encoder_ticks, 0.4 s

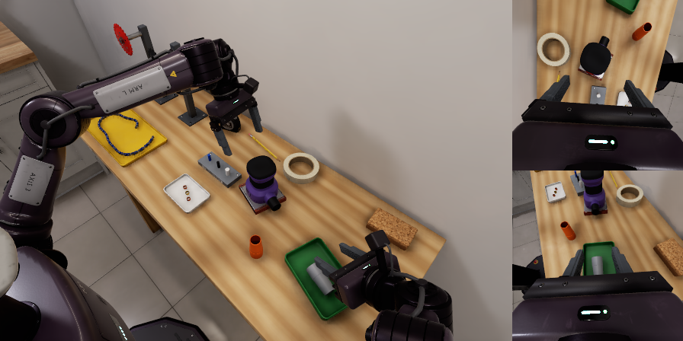R joints -18 118 26 98 -35 58 78, 523 -254 144, 23 74 -64, 96 -30 0, 52. L joints 140 4 -143 52 -63 81 55, 600 87 201, 1 -34 -94, -100 -4 0, 104. Torso joints 479. Camera 247 -336 706, 45 48 -75, 71 -71 -3
1849,3385,2349,3169,1651,2704,2930,52,3641,2094,421,2636,1332,2970,2672,104,479

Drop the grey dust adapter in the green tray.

done
